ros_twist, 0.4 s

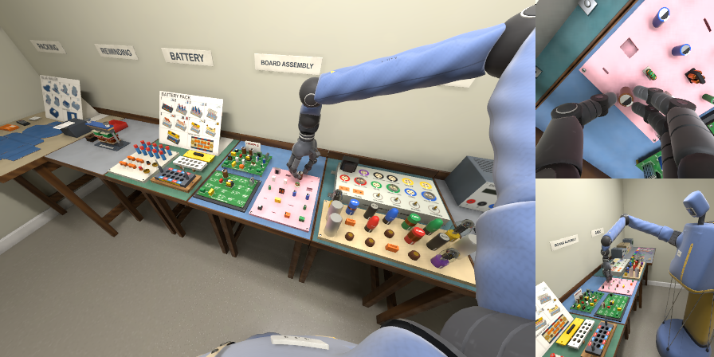R 745 -248 873, -1 0 -100, -31 95 0, 25, tips 0 -25 177, 15 23 178, -15 23 178. Base. Head -7 43. Camera 139 -16 1423, 72 -9 -69, -12 -99 0

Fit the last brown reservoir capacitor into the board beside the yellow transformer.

twist: {linear: {x: 0.001, y: 0.001, z: -0.002}, angular: {x: 0.00, y: 0.00, z: 0.00}}
gripper: {position: 0.019}
thumb: {thumb_x: 0.000, thumb_y: 0.011, thumb_z: 0.000}
index: {index_x: 0.000, index_y: -0.013, index_z: 0.000}
middle: {middle_x: 0.000, middle_y: -0.013, middle_z: 0.000}
cmd_vel: {linear: {x: 0.000, y: 0.000}, angular: {z: 0.000}}
head: {pan: 0.00, tilt: 0.00}
